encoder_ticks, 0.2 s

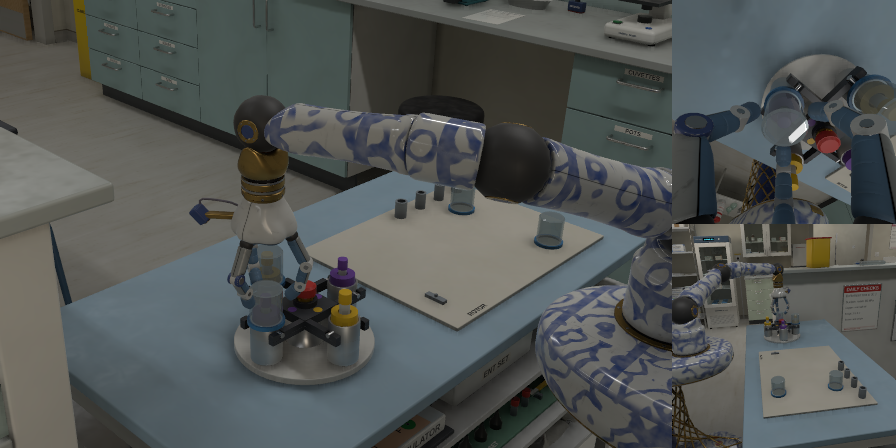R joints -72 67 -72 61 60 87 97, 492 406 135, 0 -2 -100, 16 -99 2, 56, tips 0 -36 145, 31 19 146, -31 17 146. Torso joints 527. Base. Camera -310 1124 764, 61 -66 -44, -72 -69 3
1226,2810,1232,2739,2733,3034,3151,56,0,-36,145,31,19,146,-31,17,146,527,0,0,2048

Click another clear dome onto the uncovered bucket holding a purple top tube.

1226,2810,1232,2739,2733,3034,3151,59,0,-38,146,32,19,146,-33,19,146,527,0,0,2048
